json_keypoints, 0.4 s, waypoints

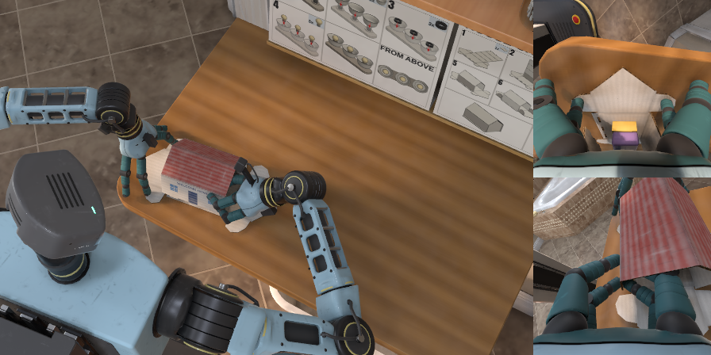R 370 -88 65, -16 82 -55, 96 -1 -29, 0, tips 18 -8 127, 19 5 126, -19 6 126, -19 -7 126. L 423 98 10, -1 -23 -97, 100 -3 0, 112, tips 19 89 118, 19 -89 117, -19 -66 131, -19 67 130. Camera -253 -534 1582, 41 22 -88, 38 -92 -5
{"right": {"points": [389.0, -185.9, 131.2, 360.4, -87.6, 67.8, 379.5, -87.7, 62.0], "thumb": [18.3, -7.9, 126.6], "index": [18.6, 5.3, 125.8], "middle": [-18.6, 6.4, 126.1], "ring": [-18.6, -6.6, 126.2]}, "left": {"points": [424.1, 125.9, 126.7, 488.8, 96.4, 9.7, 357.2, 100.0, 10.1], "thumb": [18.6, 89.5, 117.5], "index": [18.6, -89.2, 117.0], "middle": [-18.6, -66.0, 130.9], "ring": [-18.6, 66.7, 130.3]}}

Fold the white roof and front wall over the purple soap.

{"right": {"points": [383.5, -186.7, 122.9, 365.4, -88.6, 55.6, 385.2, -88.8, 52.9], "thumb": [18.3, 4.3, 120.3], "index": [18.6, -15.6, 112.2], "middle": [-18.6, -14.8, 111.9], "ring": [-18.6, 16.1, 111.4]}, "left": {"points": [425.0, 125.7, 121.5, 488.6, 97.5, 3.6, 357.0, 101.1, 5.3], "thumb": [18.6, 89.6, 117.3], "index": [18.6, -88.7, 117.8], "middle": [-18.6, -60.4, 133.0], "ring": [-18.6, 59.4, 132.9]}}
